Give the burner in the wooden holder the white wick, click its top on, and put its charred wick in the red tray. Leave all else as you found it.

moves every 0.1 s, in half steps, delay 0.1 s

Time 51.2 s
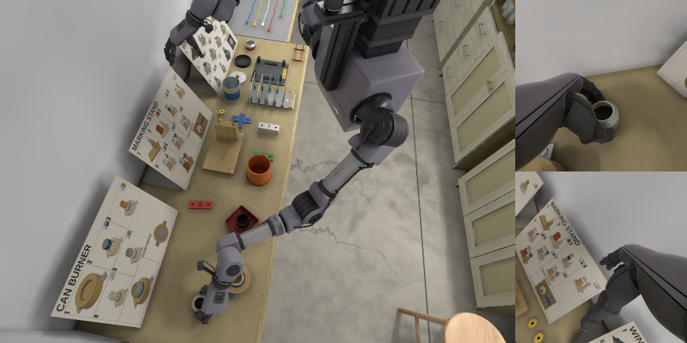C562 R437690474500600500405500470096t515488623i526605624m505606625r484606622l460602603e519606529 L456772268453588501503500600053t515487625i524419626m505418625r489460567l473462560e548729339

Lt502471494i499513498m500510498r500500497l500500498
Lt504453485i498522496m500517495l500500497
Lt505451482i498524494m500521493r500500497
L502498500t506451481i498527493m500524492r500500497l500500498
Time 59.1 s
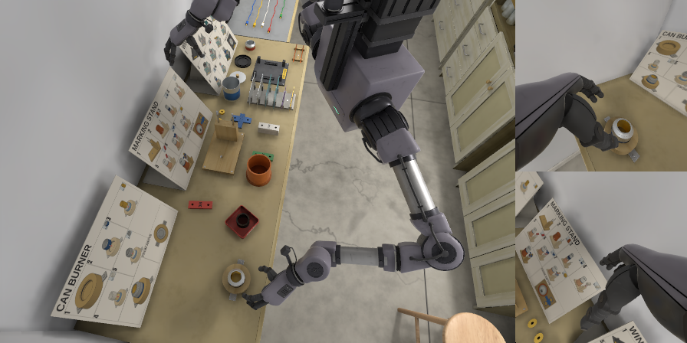C562 R437690474500600500405500470096t515488623i526605624m505606625r484606622l460602603e519606529 L502740280443577529546501589078t515500624i525406625m505407625r489460566l473462559e622688293

done
